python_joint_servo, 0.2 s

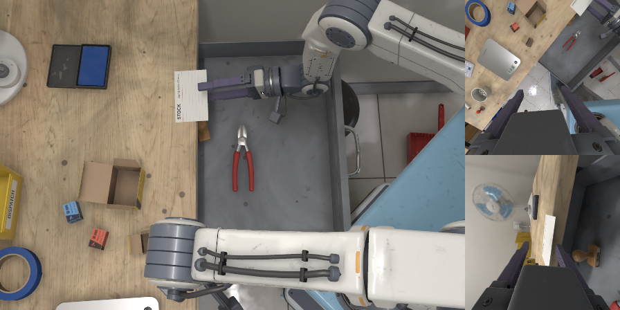R joints -15 82 98 149 78 -90, 795 86 173, 67 71 -20, -14 -15 -98, 56. L joints 39 -7 121 0 66 -39, 493 359 505, 0 0 -100, 0 -100 0, 80. Torso joints 849. Camera 412 332 1292, 20 -15 -97, -72 -70 -4
right.servo_j([-0.269, 1.426, 1.718, 2.592, 1.367, -1.571])
right.gripper.move(0.056)
left.servo_j([0.685, -0.128, 2.111, 0.000, 1.159, -0.685])
left.gripper.move(0.080)
torso.move(0.849)

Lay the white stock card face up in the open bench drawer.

right.servo_j([-0.289, 1.431, 1.669, 2.608, 1.327, -1.547])
